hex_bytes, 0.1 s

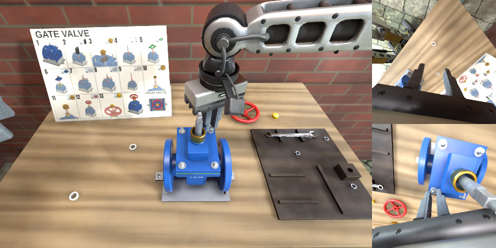R 57 315 276, 0 100 0, -91 0 -41, 12. L -284 203 183, 0 100 0, -50 0 87, 43. Base. Head 0 49. Camera 477, 0 75 66, 100 0 0

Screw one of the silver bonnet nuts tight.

8047F37FA800800A65EFC8008008008008008009CA800800800800800
